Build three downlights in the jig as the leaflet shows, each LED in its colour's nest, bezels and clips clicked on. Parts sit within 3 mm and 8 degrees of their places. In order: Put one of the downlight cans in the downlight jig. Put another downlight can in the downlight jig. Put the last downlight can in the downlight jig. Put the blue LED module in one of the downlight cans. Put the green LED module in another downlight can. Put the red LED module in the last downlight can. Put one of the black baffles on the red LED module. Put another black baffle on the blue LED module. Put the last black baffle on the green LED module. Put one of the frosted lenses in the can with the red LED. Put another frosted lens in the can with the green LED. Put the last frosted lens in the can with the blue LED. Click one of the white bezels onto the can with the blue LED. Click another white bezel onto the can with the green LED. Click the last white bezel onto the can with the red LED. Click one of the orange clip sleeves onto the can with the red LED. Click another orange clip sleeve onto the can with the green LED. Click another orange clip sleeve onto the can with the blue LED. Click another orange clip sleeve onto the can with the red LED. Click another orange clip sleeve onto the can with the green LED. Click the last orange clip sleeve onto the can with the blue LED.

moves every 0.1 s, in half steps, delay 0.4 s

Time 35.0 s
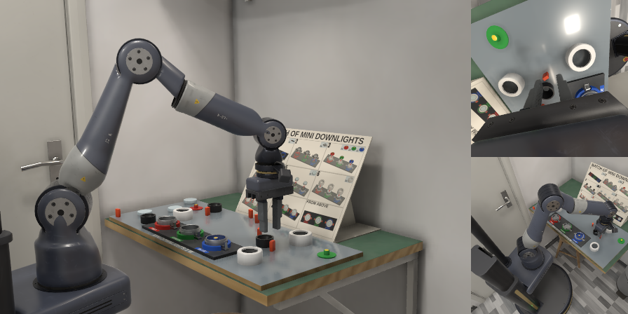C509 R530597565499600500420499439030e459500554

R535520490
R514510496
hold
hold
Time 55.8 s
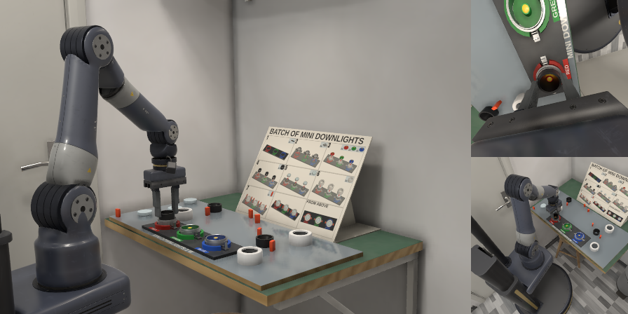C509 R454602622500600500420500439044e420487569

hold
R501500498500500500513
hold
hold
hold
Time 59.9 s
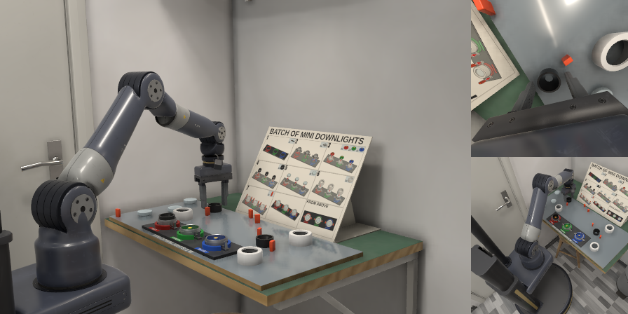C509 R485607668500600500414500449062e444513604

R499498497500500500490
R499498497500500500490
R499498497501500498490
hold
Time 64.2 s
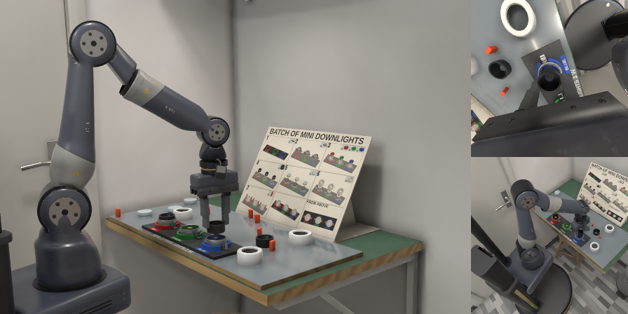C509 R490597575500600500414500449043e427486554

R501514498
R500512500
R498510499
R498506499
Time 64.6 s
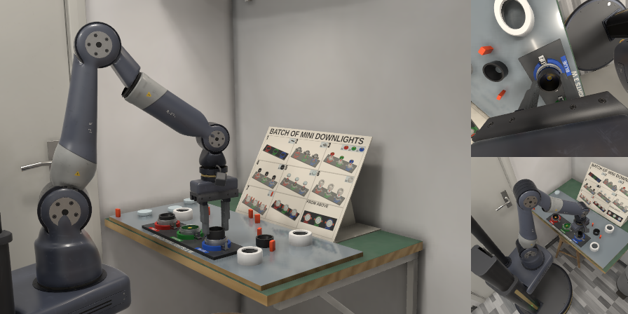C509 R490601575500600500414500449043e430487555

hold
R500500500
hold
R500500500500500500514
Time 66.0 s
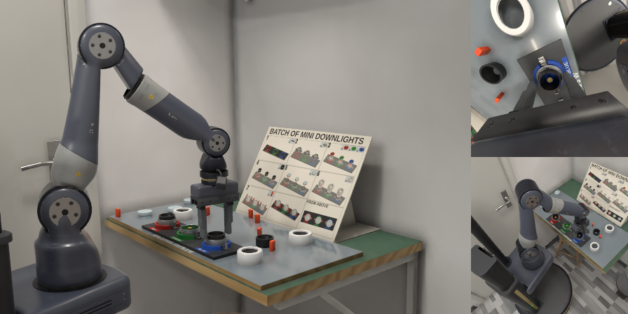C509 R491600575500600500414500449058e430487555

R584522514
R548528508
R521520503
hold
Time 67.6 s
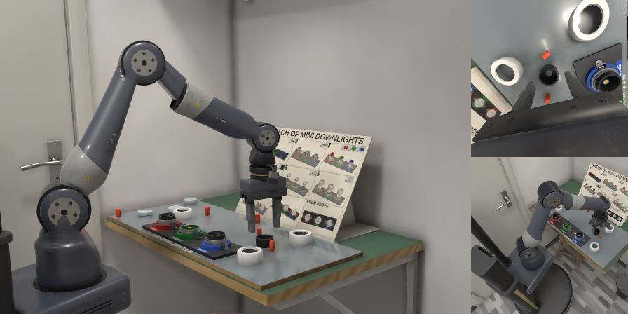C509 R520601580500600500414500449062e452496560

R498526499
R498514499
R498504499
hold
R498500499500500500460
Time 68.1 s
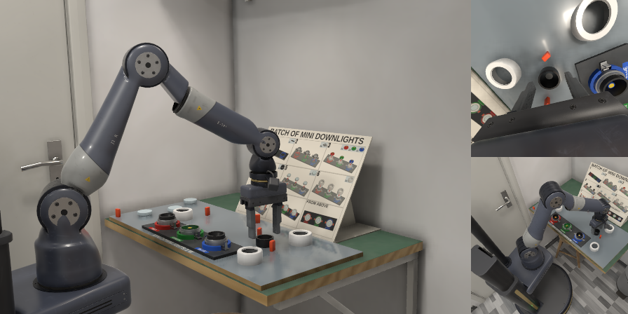C509 R521606580500600500414500449062e455498561

R500500500500500500460
R500498500500500500460
R500498500500500500460
R498498499500500500490
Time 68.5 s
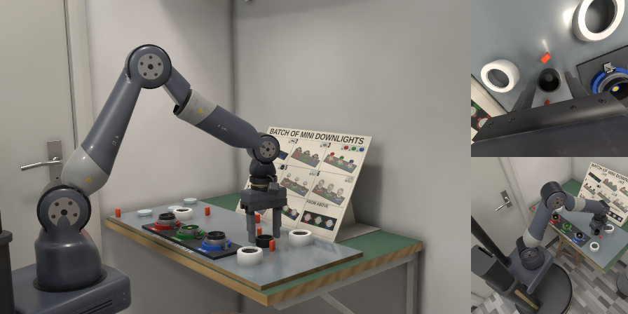C509 R520607580500600500414500449062e455499561

R498500499500500500490
R498500499500500500490
hold
hold
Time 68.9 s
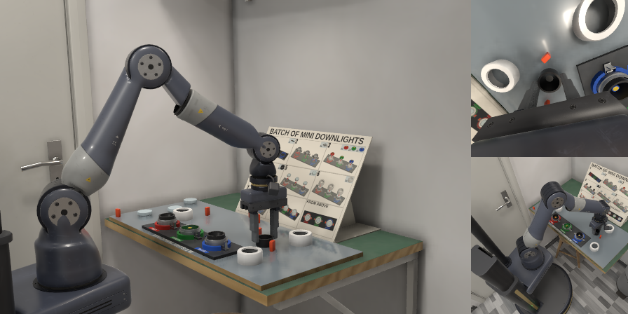C509 R520607580500600500414500449045e455499561

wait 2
R495476502
R485454506
R456444517
R425448527
R405460535
R396476539
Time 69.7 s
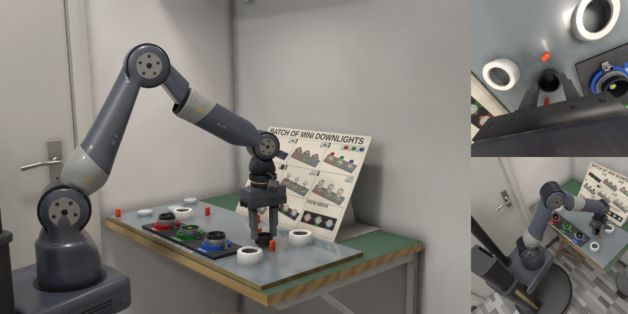C509 R519603581500600500414500449045e452497561

R394488540
R394496540
R396498539
R405500536
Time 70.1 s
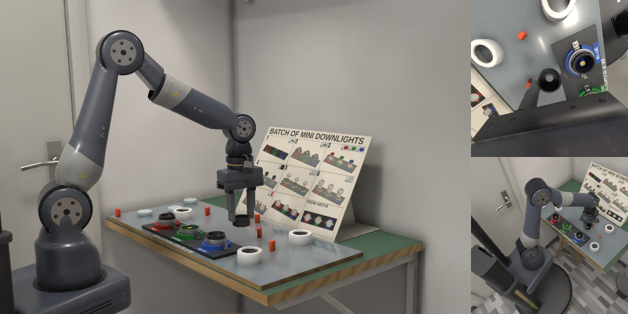C509 R500595588500600500414500449045e436489560

R425506529
R452512517
R478510506
hold
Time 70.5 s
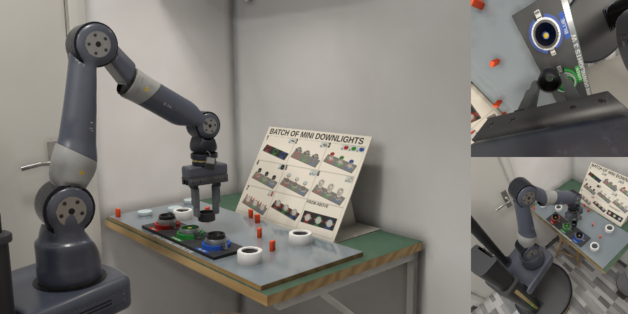C509 R478594596500600500414500449045e422485558

R500500500
hold
hold
hold
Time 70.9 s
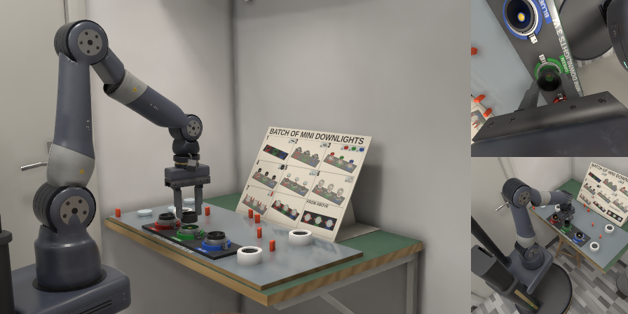C509 R472596598500600500414500449045e420485558

hold
R503500499
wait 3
R500510500
R500518500
R498520499
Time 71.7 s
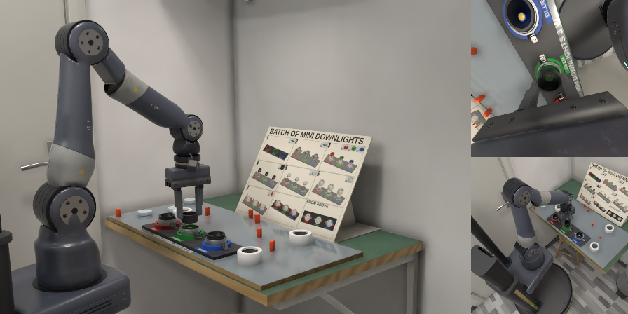C509 R472596599500600500414500449045e420485558

R498516499
R500516500
R501514498
R500514500
R499514502
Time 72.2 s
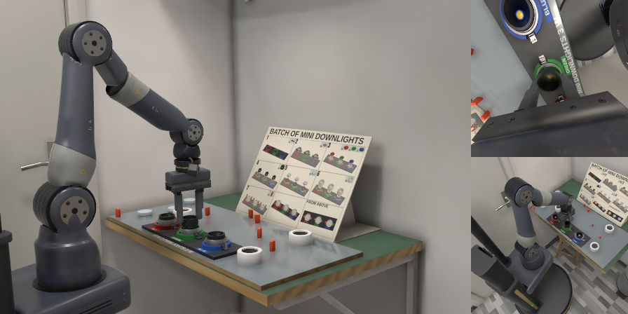C509 R472599599500600500414500449045e422485560

R500506500
hold
hold
hold
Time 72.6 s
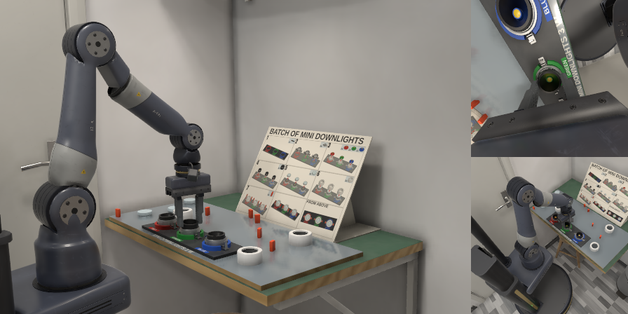C509 R472602599500600500414500449045e424486561

R500500500500500500512
hold
hold
hold
R498496499
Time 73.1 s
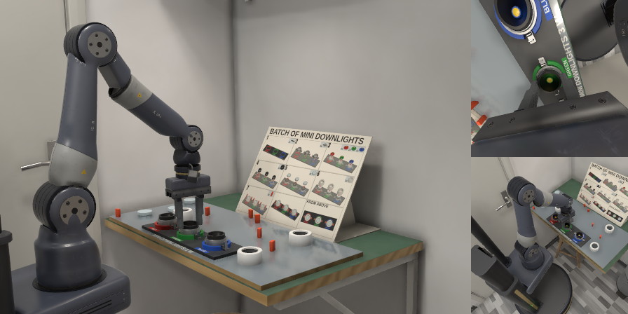C509 R472603599500600500414500449045e424486561

R498480504
R497466514502500501506
R489466544
R481476576500500500500
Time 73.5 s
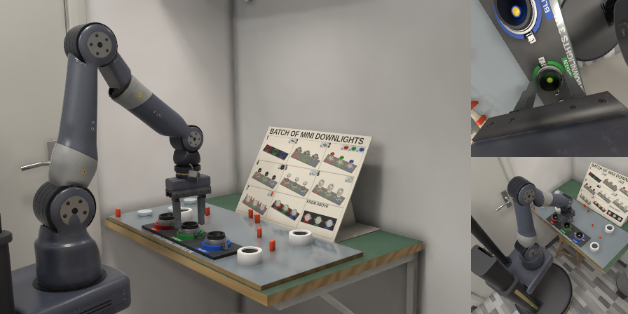C509 R472603599500600500414500449057e424486561

R477488599
R474496609
R473500611
R473500611
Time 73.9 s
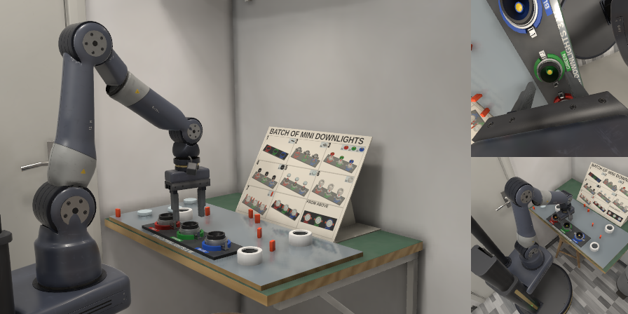C509 R470597605500600500414500449063e422486562

R474500609
R472500608
R472500613
R474500609
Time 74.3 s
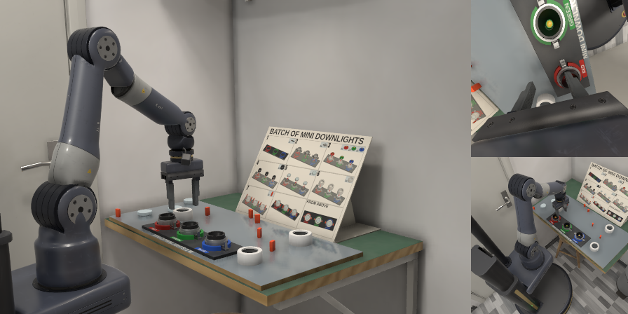C509 R465596629500600499414500449063e425489574

R474504605
R476510597
R482520570
R490526538
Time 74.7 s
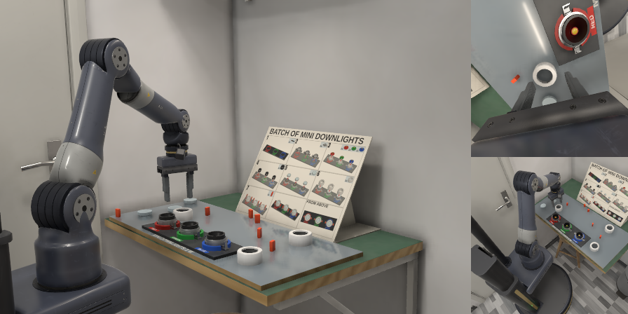C509 R458596653500600499414500449063e427496590

R497518514
R501506503
hold
hold
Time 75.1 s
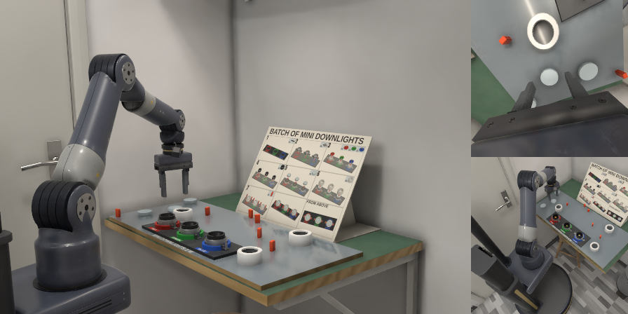C509 R454599671500600499414499449063e427504601

hold
hold
R500496496
hold
hold
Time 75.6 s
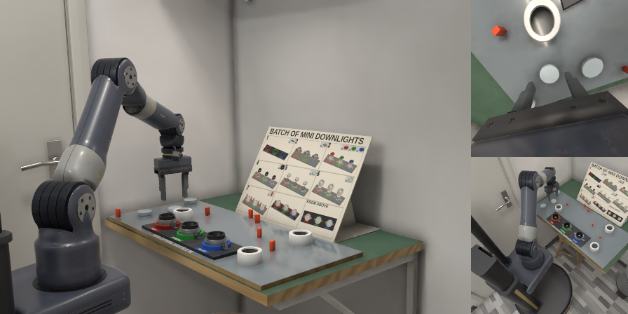C509 R454601672500600500414500449063e427504602

hold
R499518497
R499538497
R499544497
R499534497501500498500
R501520498
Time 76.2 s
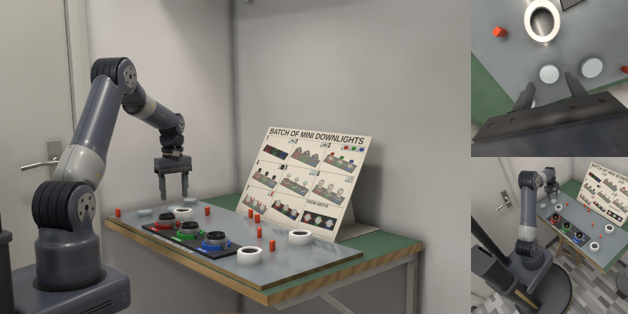C509 R454601672500600500414500449063e427504602

R501506498
hold
R499498497500500500460
R499498497500500500460
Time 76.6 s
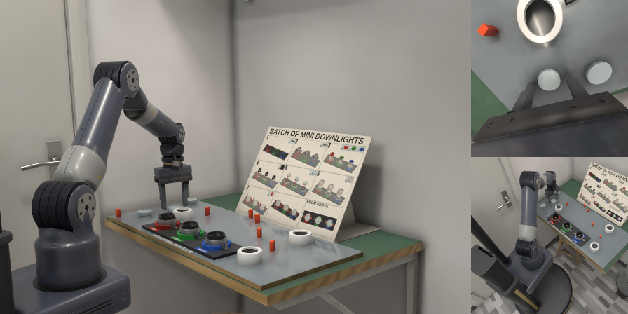C509 R453609672500600500414500449063e428507605

R501498498500500500460
R501498498500500500460
R499498497500500500460
R499498497500500500490
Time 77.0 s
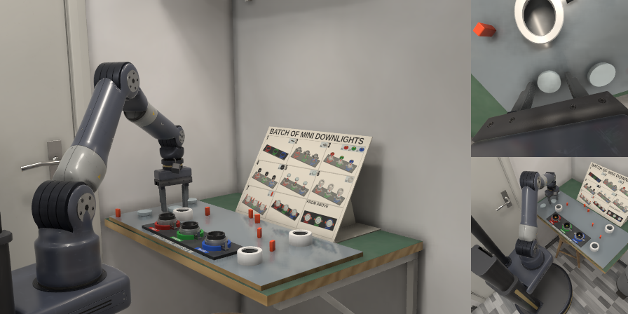C509 R454610672500600500414500449054e428507605

R501498498500500500490
R501498498500500500490
hold
hold
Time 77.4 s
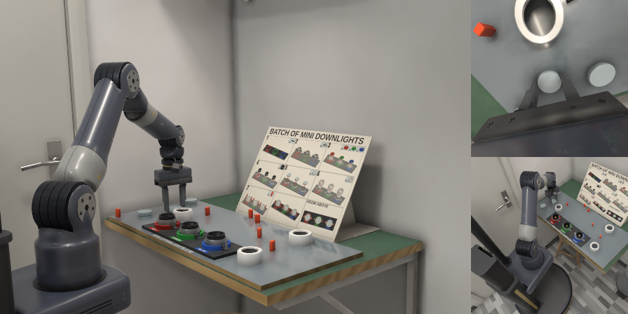C509 R454610672500600500414500449044e428507605

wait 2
R499476493
R500454484
R501440457
R501440428
R500450404
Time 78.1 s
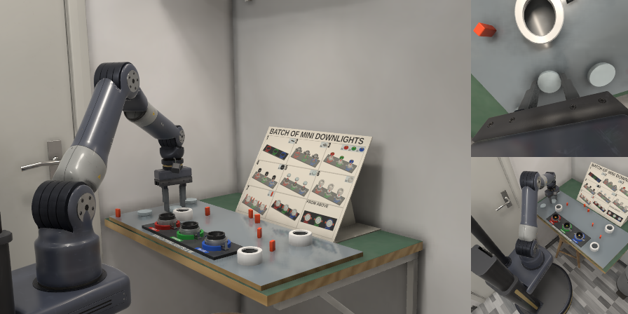C509 R454608672500600500414500449044e428506604

R500470393
R499484385
R499490385
R499496390
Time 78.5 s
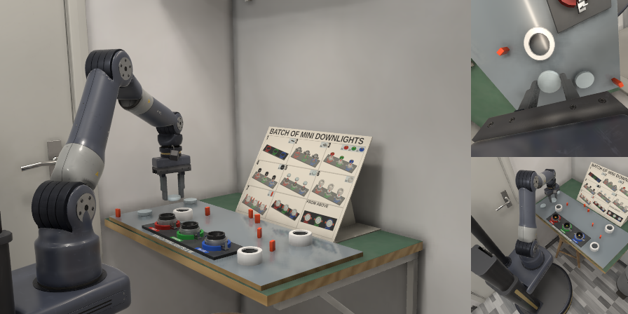C509 R454597658501600500414501449044e425496590

R501500398
R501506420
R500510450
R499508477500500500500
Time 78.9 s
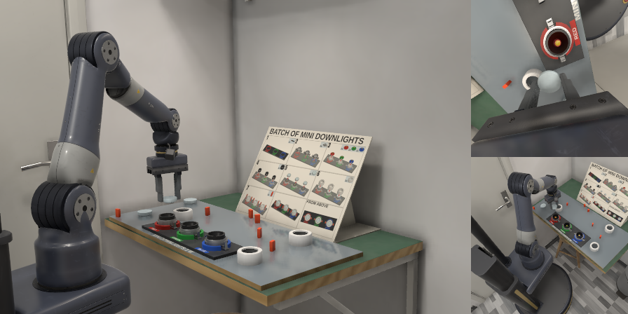C509 R454594634500600500414501449044e421488573

hold
hold
hold
hold
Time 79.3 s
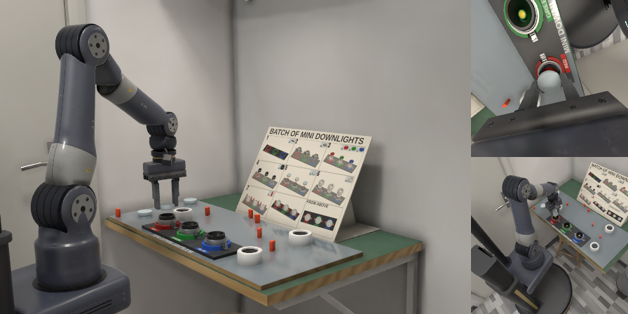C509 R454596622500600500414501449044e418486566

hold
R502500501
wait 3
R499508497
R499516497
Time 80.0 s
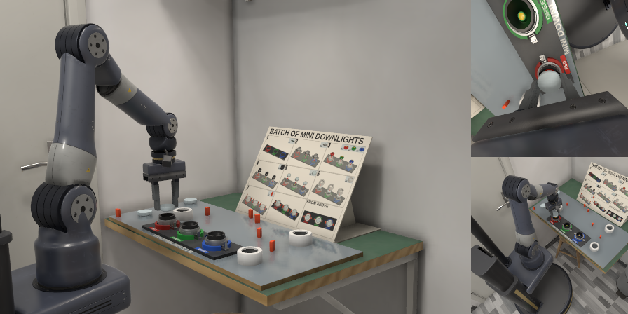C509 R454596623500600500414500449044e418486566

R500518500
R500514500
R500510500
R501508498
hold
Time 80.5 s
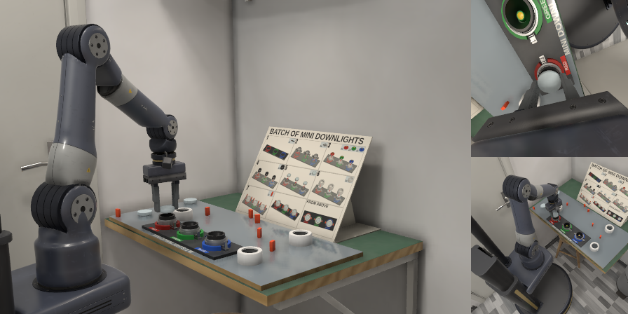C509 R454599622500600500414500449044e419486567

hold
hold
R500500500500500500513
hold
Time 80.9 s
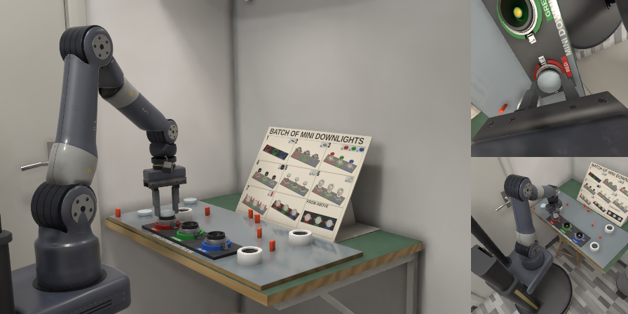C509 R454601623500600500414500449044e420487568

hold
hold
R500490500500498500500
R499472502500494500500
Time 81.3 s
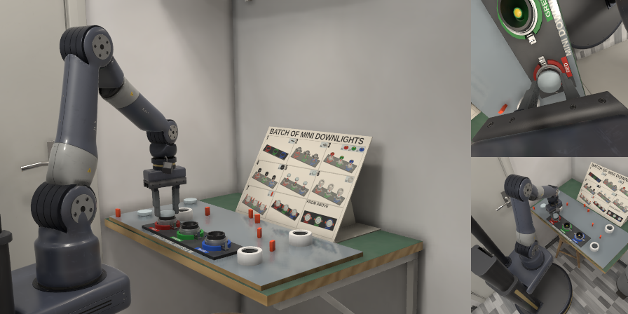C509 R454601623500600500414500449054e420487569

R489464519500486500505
R473468545500472500500
R459480571500456500500
R452492588500442500500
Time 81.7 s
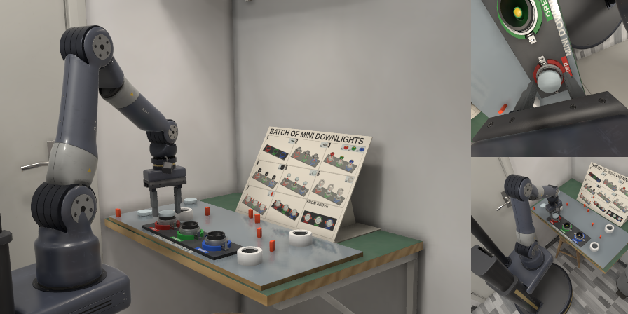C509 R454599623500600500414500448057e419486567

R449498593499436502500
R447500596501432503500
R448508595502434501500
R452518588502442501500
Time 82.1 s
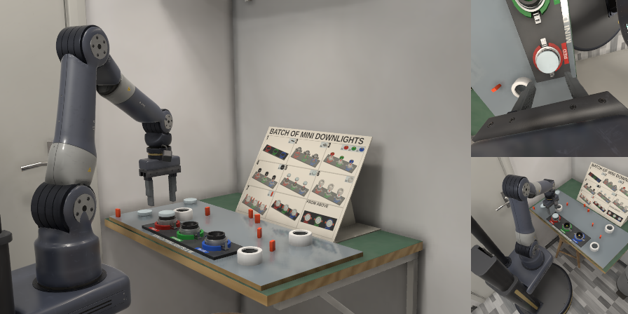C509 R447594634501600500430500429062e418488573

R460526572502452501500
R477532542502470501500
R489528517502484501500
R498514504500494500500
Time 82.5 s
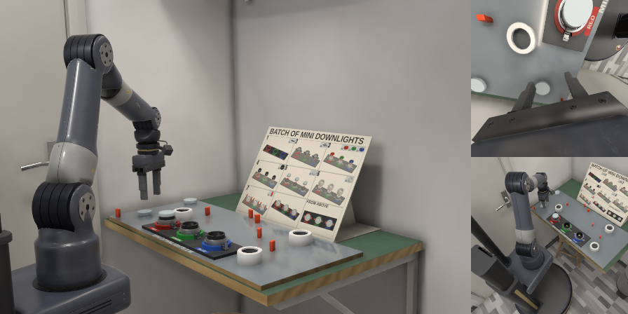C509 R436595655500600500472500404062e417493587

R501500498
hold
hold
hold
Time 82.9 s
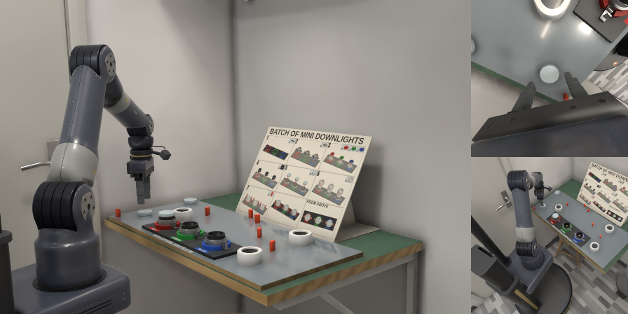C509 R431601663500600500492500400062e416497594

hold
R502498496
hold
hold
hold
